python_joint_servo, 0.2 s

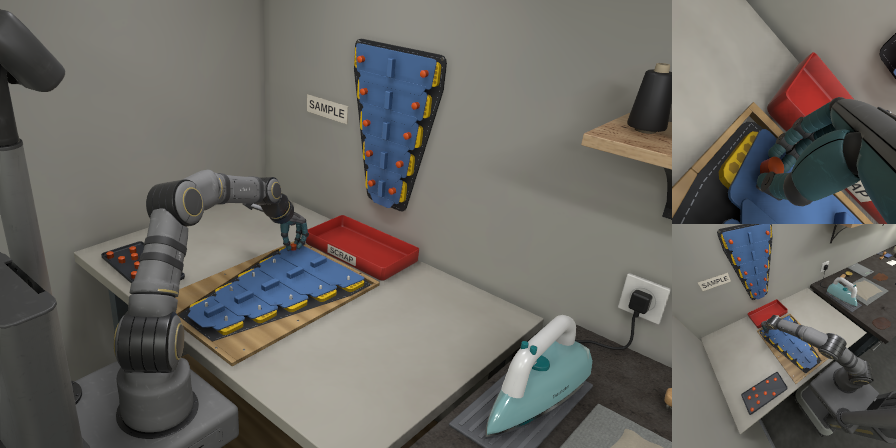R joints -44 41 -30 75 6 34 24, 607 213 34, 0 0 -100, 100 -2 0, 13, tips 13 25 105, 18 52 105, 3 49 106. Torso joints 483. Base. Camera -379 -830 809, 66 60 -44, 69 -73 4
arm.servo_j([-0.772, 0.712, -0.527, 1.316, 0.101, 0.593, 0.414])
arm.gripper.move(0.013)
arm.move_thumb(0.013, 0.025, 0.105)
arm.move_index(0.018, 0.052, 0.105)
arm.move_middle(0.003, 0.049, 0.106)
torso.move(0.483)
base.move(0.000, 0.000, 0.000)

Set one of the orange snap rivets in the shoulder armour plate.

arm.servo_j([-0.776, 0.693, -0.531, 1.306, 0.096, 0.620, 0.413])
arm.gripper.move(0.019)
arm.move_thumb(0.013, 0.022, 0.105)
arm.move_index(0.018, 0.054, 0.105)
arm.move_middle(0.003, 0.052, 0.106)
